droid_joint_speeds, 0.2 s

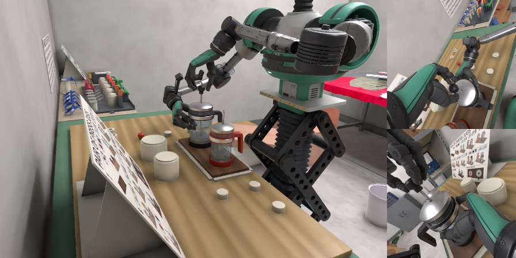R joints 23 39 -35 90 117 -65 -7, 391 -53 121, -60 72 -34, 77 64 -1, 79, tips 15 0 125, 23 96 127, 6 91 126, -10 43 56, -22 41 51. L joints 88 32 -82 123 60 -74 55, 385 -49 251, -1 -1 -100, -79 61 0, 32, tips 15 -23 125, 24 -70 125, 7 -70 125, -10 -40 65, -21 -40 59. Torso joints 324. Base. Camera 799 831 466, -38 -85 -36, -92 40 1

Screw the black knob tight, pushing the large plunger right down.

[0.00, -0.01, -0.01, -0.01, -0.01, 0.00, 0.00, 0.33, 0.000, 0.000, 0.000, 0.000, 0.000, 0.000, 0.000, 0.000, 0.000, 0.000, 0.000, 0.000, 0.000, 0.000, 0.000, 0.07, -0.48, -0.11, -0.04, -0.44, -1.08, 1.70, 0.66, 0.000, 0.000, 0.000, 0.000, 0.000, 0.000, 0.000, 0.000, 0.000, 0.000, 0.000, 0.000, -0.002, 0.005, 0.004, 0.003, 0.000, 0.000, 0.00]
